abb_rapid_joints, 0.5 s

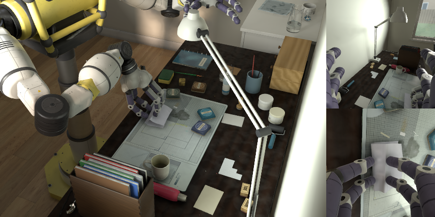R joints 74 15 -93 121 48 -90 85, 535 57 783, 39 15 -91, 85 32 42, 29, tips 29 -27 235, 29 27 235, -29 27 234, -29 -27 234. L joints 12 54 11 126 102 -48 68, 663 350 1210, 61 -79 -7, -79 -61 3, 202, tips 29 117 235, 29 -117 234, -29 -117 234, -29 117 234. Torso joints 610. Camera 1443 -1003 1953, -48 60 -64, 79 61 -1
T_ROB_R: MoveAbsJ [73.6,15.4,-92.9,121.2,48.3,-89.8,84.9], vmax, fine, tool0;
T_ROB_R: g_MoveTo 28.7;
T_ROB_R: Set_thumb [29.1,-27.4,234.9];
T_ROB_R: Set_index [29.5,27.0,234.9];
T_ROB_R: Set_middle [-29.5,26.8,234.2];
T_ROB_R: Set_ring [-29.5,-27.2,234.4];
T_ROB_L: MoveAbsJ [12.0,53.9,11.1,126.4,102.0,-47.6,67.9], vmax, fine, tool0;
T_ROB_L: g_MoveTo 201.7;
T_ROB_L: Set_thumb [29.5,116.9,234.5];
T_ROB_L: Set_index [29.5,-116.9,234.5];
T_ROB_L: Set_middle [-29.5,-116.9,234.5];
T_ROB_L: Set_ring [-29.5,116.9,234.5];
Set_torso [609.9];

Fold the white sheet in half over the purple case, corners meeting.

T_ROB_R: MoveAbsJ [73.1,15.9,-95.6,124.3,41.1,-89.9,88.2], vmax, fine, tool0;
T_ROB_R: g_MoveTo 28.9;
T_ROB_R: Set_thumb [29.1,-27.4,235.0];
T_ROB_R: Set_index [29.5,26.7,234.2];
T_ROB_R: Set_middle [-29.5,26.6,234.2];
T_ROB_R: Set_ring [-29.5,-27.9,234.7];
T_ROB_L: MoveAbsJ [12.1,54.0,11.1,126.4,102.0,-47.6,68.0], vmax, fine, tool0;
